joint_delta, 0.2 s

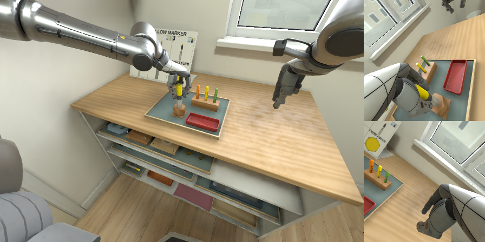R joints 95 68 -60 116 -102 94 -104, 541 -171 182, 0 0 -100, 99 -16 0, 10, tips 15 31 134, 17 69 135, 7 47 80, -11 43 71. L joints 115 71 -108 122 93 -35 27, 614 150 111, 0 2 -100, -68 73 1, 25, tips 15 -30 134, 26 -72 135, 7 -71 135, -11 -43 71. Torso joints 472. Base. Camera 135 20 416, 72 18 -67, 24 -97 0

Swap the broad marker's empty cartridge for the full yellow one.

R501500500498501501499501t500500500i500501500m499500500r500500500 L381493681407736395104501t500500500i500501500m500500500r500500499 T499 B500500500
